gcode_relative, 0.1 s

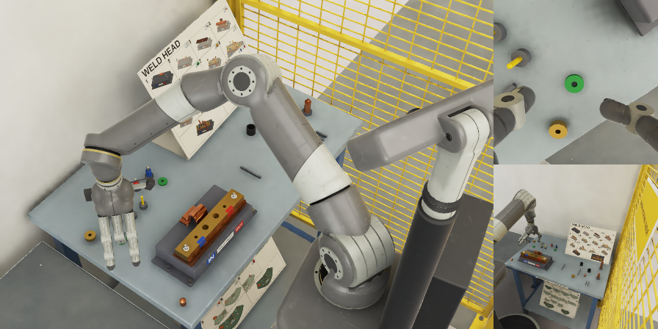R 658 -4 71, 0 -1 -100, -60 80 0, 65, tips 0 -55 176, 30 124 157, 0 34 162, -30 125 157. Camera -68 748 1446, 29 -59 -75, -90 -44 0

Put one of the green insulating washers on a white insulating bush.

G91 G1 X1.0 Y1.2 Z-9.0 A0.1 B0.2 C-0.3 S49.1
M100 (thumb) 0.0 3.8 -4.9
